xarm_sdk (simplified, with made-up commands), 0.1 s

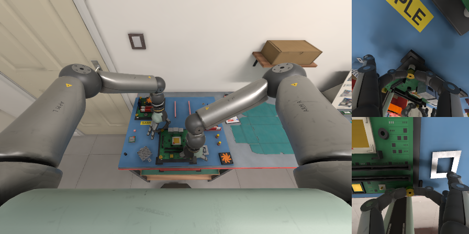R 330 -85 36, 1 -3 -100, 8 -100 3, 13, tips 0 -17 129, 23 83 143, 0 14 130, -23 81 144. L 495 89 38, -35 -4 -94, 56 -81 -17, 12, tips 0 17 129, 23 -84 143, 0 -13 131, -23 -78 145. Base. Head 0 54. Camera 130 0 693, 58 0 -81, 0 -100 0
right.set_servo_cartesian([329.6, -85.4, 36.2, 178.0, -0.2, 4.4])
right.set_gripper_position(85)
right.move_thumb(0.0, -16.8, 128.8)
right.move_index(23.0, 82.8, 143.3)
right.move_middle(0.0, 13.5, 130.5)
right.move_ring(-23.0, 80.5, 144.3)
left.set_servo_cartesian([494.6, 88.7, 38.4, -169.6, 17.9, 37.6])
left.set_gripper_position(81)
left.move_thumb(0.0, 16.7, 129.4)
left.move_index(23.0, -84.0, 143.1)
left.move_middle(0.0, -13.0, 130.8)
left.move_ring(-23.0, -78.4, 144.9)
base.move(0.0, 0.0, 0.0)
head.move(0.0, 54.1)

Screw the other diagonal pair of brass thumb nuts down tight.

right.set_servo_cartesian([328.7, -85.4, 36.5, 178.5, -0.1, 1.9])
right.set_gripper_position(1)
right.move_thumb(0.0, 2.0, 116.4)
right.move_middle(0.0, -15.0, 109.0)
left.set_servo_cartesian([493.8, 88.8, 38.5, -169.3, 18.4, 34.7])
left.set_gripper_position(0)
left.move_thumb(0.0, -2.3, 116.0)
left.move_index(23.0, -88.7, 139.9)
left.move_middle(0.0, 14.9, 109.2)
left.move_ring(-23.0, -77.8, 145.3)
